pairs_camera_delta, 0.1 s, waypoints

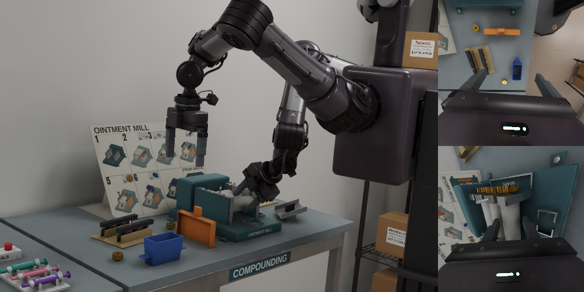R 69 162 1825, -54 61 59, 48 79 -39, 50. L -87 27 1563, -7 98 17, 66 18 -73, 110. Base. Camera 549, 8 -98 -17

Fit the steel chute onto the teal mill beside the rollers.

R: position x=+14 y=-24 z=-15 rotation rx=-0.5 ry=-0.1 rz=-0.1 | L: position x=+0 y=+0 z=-1 rotation rx=+0.0 ry=+0.2 rz=+0.0 | base forward=+0 left=+0 turn_left=+0.0
